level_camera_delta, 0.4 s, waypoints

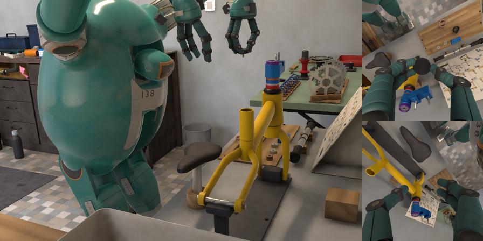R 39 130 965, 24 96 12, -44 0 90, 58, tips 0 -38 145, 12 37 147, -12 37 147. L 184 146 1177, -1 100 0, 82 1 57, 26, tips 0 22 145, 12 -21 146, -12 -20 146. Base. Camera 522, -2 30 95, 100 6 0

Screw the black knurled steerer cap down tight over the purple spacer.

R500500499500500500499t500501500i500500500m500500500 L527470409500459500486t500482493i500515495m500513496 B500500500
